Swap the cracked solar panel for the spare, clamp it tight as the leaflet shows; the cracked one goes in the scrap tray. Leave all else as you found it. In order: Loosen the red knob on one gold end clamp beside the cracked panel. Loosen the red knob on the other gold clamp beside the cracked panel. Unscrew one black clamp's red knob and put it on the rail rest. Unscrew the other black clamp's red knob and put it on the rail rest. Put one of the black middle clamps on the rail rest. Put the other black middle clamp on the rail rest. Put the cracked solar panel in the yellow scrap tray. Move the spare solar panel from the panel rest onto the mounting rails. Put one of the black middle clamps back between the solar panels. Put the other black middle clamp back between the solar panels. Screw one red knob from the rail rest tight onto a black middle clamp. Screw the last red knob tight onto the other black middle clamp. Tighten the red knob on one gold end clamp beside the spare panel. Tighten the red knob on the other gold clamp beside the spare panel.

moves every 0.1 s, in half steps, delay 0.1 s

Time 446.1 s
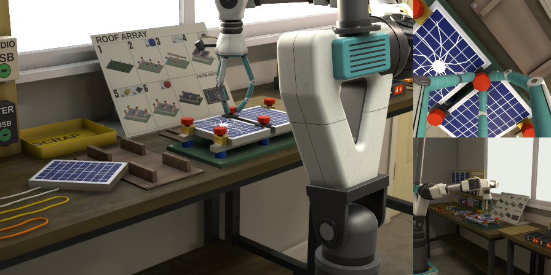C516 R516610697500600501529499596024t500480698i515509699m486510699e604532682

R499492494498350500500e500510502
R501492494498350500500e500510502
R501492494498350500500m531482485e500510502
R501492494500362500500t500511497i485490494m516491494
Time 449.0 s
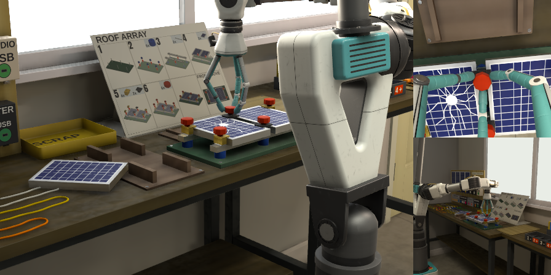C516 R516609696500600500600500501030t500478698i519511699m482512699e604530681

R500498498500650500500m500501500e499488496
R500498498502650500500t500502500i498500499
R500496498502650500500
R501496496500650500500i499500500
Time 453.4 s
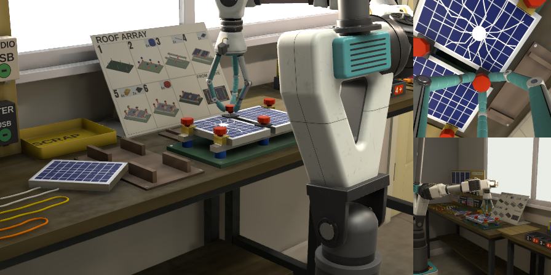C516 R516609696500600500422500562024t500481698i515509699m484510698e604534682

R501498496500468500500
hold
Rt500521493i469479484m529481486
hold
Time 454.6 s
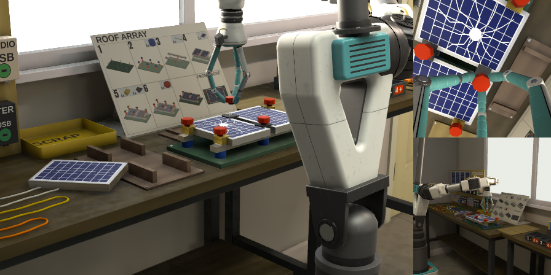C516 R516602696500600500448500585024t500481698i514509699m484509698e604531681

R470482540500642500500e464482500
R459490554500642500500
R451494567502642500500
R444496576502640500500
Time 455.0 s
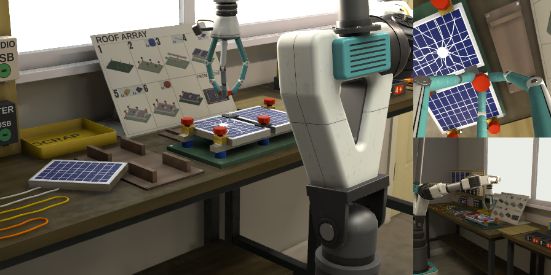C516 R512599702500600500524500597024t500481698i514509699m484509698e599528681

R441500580502640500500
R443504578502640500500
R446512573502640500500
R454520562502638500500e420514494
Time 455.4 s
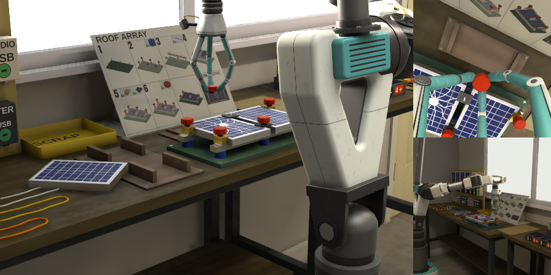C516 R503599715500600500585500552024t500481698i514509699m484509698e586528681

R464528549502628500500e434518494
R477538533502598500500e456518495
R487546518502564500500e474528500
R495558507502532500500e487532504
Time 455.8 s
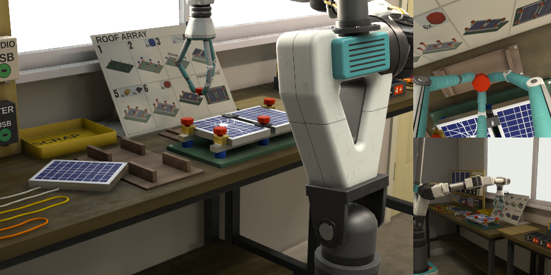C516 R496605725500600499598500478024t500481698i514509699m484509698e574531680

R498566500
R498574498
R499574496
R501566496
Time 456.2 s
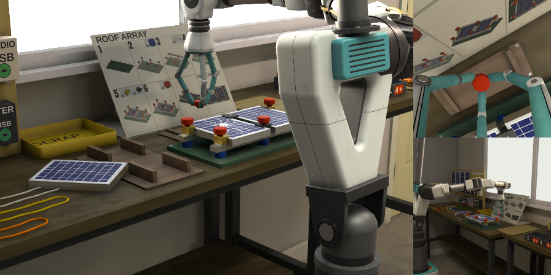C516 R496614726500600500595500469024t500481698i514509699m484509698e573535681

R501552496
R502534498
R500518498t500516495i477484489m523487490
R500508498t500505498i492494497m508495497
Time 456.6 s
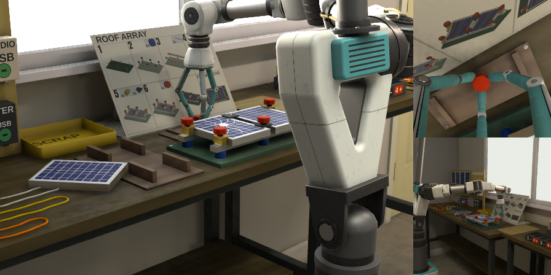C516 R496625726500600500595500470024t500481698i514509699m484509698e573540682

Rt500499500i500501500m499500500
Rt500499500i501501500m499501500
Rt500499500i501501500m499501500
Rt500498500i502501500m499501500
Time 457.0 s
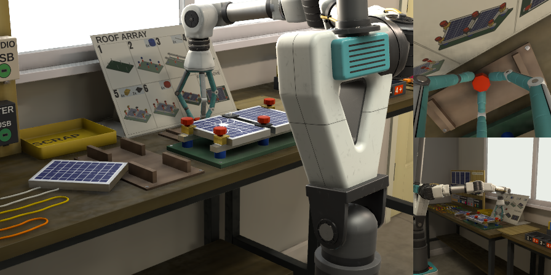C516 R496626726500600500595500470029t500478698i517510699m482510699e573540682

Rt500496500i503502500m497502500
Rt500497500
Ri505503500m497502500
Rt500499501i504502500m498502500
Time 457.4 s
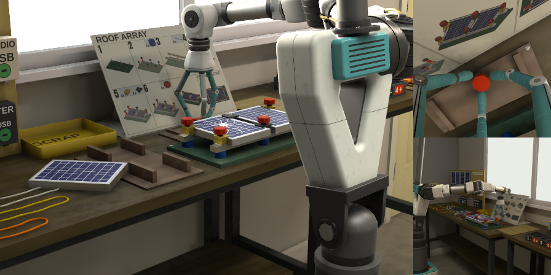C516 R496626726500600500595500470035t500475698i519512699m479512699e573540682

Rt500499501
Rt500499501
Ri501500500m499500500
Rt500499500
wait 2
R501482496
R501466496
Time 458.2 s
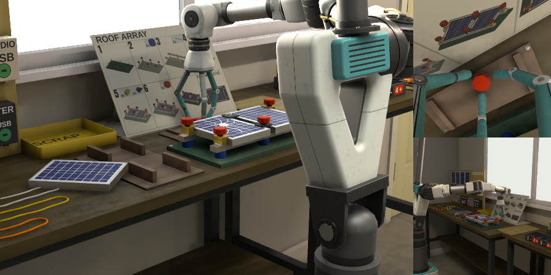C516 R496626726500600500595500470042t500473699i524514699m477513699e573540682

R501440496
R501424496
R501416496
R501418494500504500500
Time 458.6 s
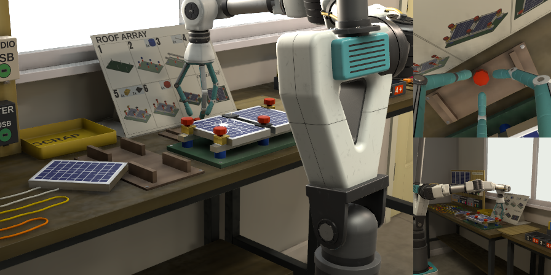C516 R496619726500600500595500470042t500473699i524514699m477513699e574537681

R508426485500520500500
R521434471500540500500
R541444446500568500500e561462501
R560452422500592500500e589456501
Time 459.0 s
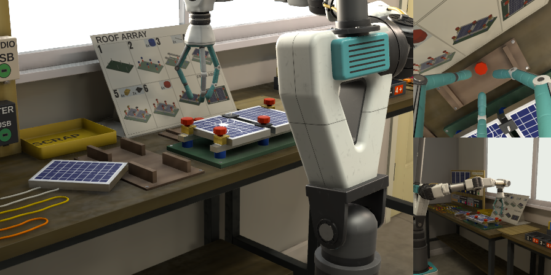C516 R496607724500600500592500462042t500473699i524514699m477513699e576531681

R576462400500608500500
R586470388500614500500
R591482382498616500500
R591488380498616500500
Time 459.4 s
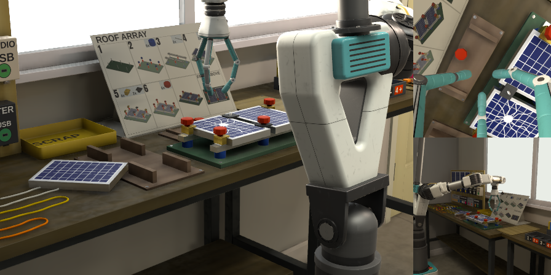C516 R509600709499600501553501415042t500473699i524514699m477513699e597523680

R593494379498618500500e606492484
R591498380498618500500e602492479
R591502382498618500500
R584508389496616499500
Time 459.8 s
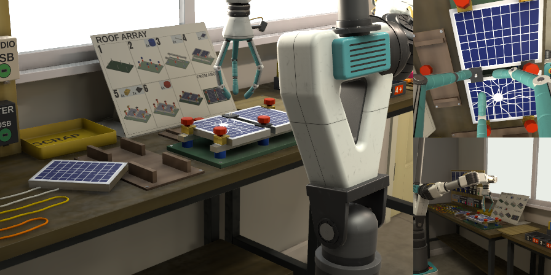C516 R522599692499600502499502400042t500473699i524514699m477513699e611522678

R571516408496616499500
R551524429496616499500
R531534456498618500500
R516540476498614500500e516528502
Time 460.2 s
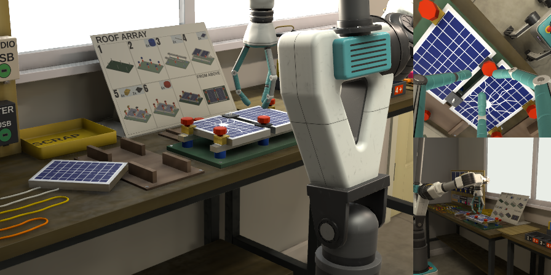C516 R534601677499600501439500421042t500473699i524514699m477513699e623523675

R506544489498598500500
R503542494498578500500t500502500i498499500m501499500
R501530496500548500500t500504500i496498500m503498500
hold
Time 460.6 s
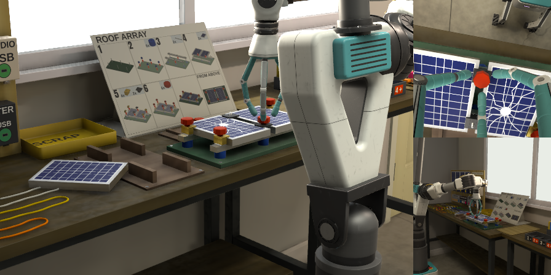C516 R536609674500600500404500471040t500474699i523513699m477513699e625527675

R500504498500508500500t500504500i496498500m503499500
Rt500504500i496498500m503499500
R500498498i496498500m503499500
Rt500504500i496498500m503498500
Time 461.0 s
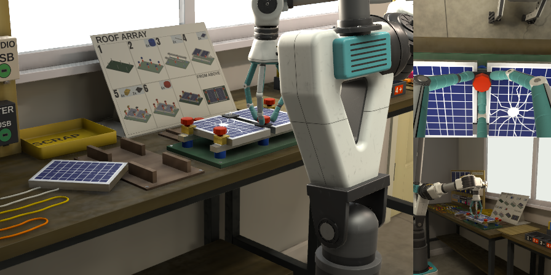C516 R536610674500600500403500477031t500478699i518511699m480512699e625527675

Rt500504500i501500500m499500500
Rt500503499i495497498m504497499
Rt500512496i483490493m517490494
Rt500521492i471483487m529483488
Rt500524490i468481485m532482485
Rm531482486
Rt500520493i473484488m526483489
Rt500515495i478487491m520486492
